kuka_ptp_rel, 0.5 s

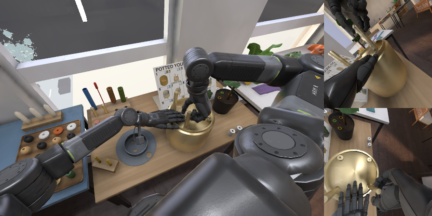R joints 70 86 -63 139 96 -106 -163, 255 -339 274, 34 26 -90, -72 -55 -43, 27, tips 15 26 125, 24 68 125, 6 68 125, -10 40 66, -21 39 60. L joints 65 -9 -93 66 105 -38 -52, 325 -283 126, -7 -28 -96, 28 91 -29, 30, tips 55 -104 75, 27 -144 96, 4 -154 101, -18 -145 97, -40 -123 85. Torso joints 319. Base. Head -38 48. Camera 63 -51 687, 51 -41 -76, -62 -79 1

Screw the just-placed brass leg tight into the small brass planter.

R: PTP_REL {A1 -0.01, A2 0.03, A3 0.14, A4 -0.07, A5 -0.44, A6 -0.23, A7 -2.96}
R: GRIP(16.1)
R: SET_thumb({thumb_x 0.1, thumb_y 7.3, thumb_z 0.0})
R: SET_index({index_x -0.3, index_y -2.1, index_z 0.2})
R: SET_middle({middle_x 0.2, middle_y -2.4, middle_z 0.3})
L: PTP_REL {A1 -0.02, A2 -0.01, A3 0.03, A4 -0.07, A5 0.05, A6 -0.04, A7 -0.08}
L: GRIP(14.5)
L: SET_index({index_x -0.4, index_y 1.4, index_z 1.8})
L: SET_middle({middle_x 0.0, middle_y 0.3, middle_z 1.1})
L: SET_ring({ring_x 0.1, ring_y 0.8, ring_z 1.2})
L: SET_little({little_x 0.0, little_y 1.3, little_z 1.1})
